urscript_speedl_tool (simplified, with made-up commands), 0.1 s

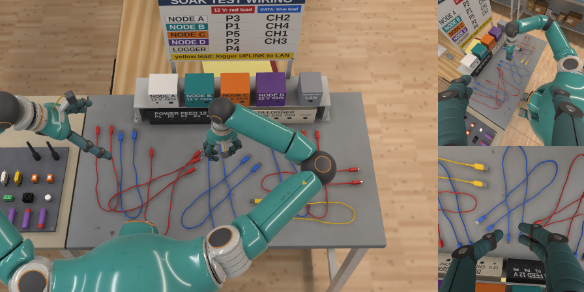R -17 1405 790, 0 100 -1, -99 -1 -16, 25, tips 0 -22 146, 12 20 147, -12 20 147. L -306 1019 639, 56 78 28, 45 0 -89, 126, tips 0 75 145, 12 -74 147, -12 -74 147. Base. Camera 2433, -2 86 50, 100 2 0

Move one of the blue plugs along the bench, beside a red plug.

right: speedl(in_tool([0.000, 0.000, 0.000, 0.00, 0.00, 0.00]), a=5)
right: rq_move(205)
right: set_thumb([0.000, 0.000, 0.000])
right: set_index([0.000, 0.000, 0.000])
right: set_middle([0.000, 0.000, 0.000])
left: speedl(in_tool([0.000, 0.000, 0.000, 0.00, 0.00, 0.00]), a=5)
left: rq_move(0)
left: set_thumb([0.000, 0.000, 0.000])
left: set_index([0.000, 0.000, 0.000])
left: set_middle([0.000, 0.000, 0.000])
set_base([0.134, -0.056, 0.12])
